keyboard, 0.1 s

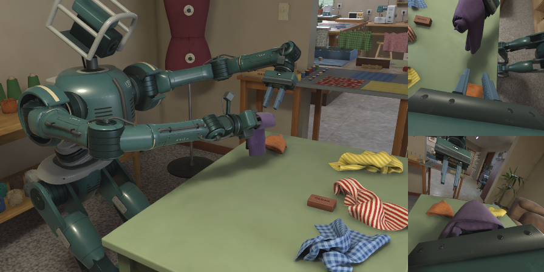R 186 385 1153, 81 9 57, 52 -55 -65, 4. L 225 380 1303, -37 79 -49, -80 -1 60, 29. Base. Camera 1362, -1 35 94, 100 2 0

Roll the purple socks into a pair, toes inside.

R> d2 f2 s1 i3 j2 x3 L> f3
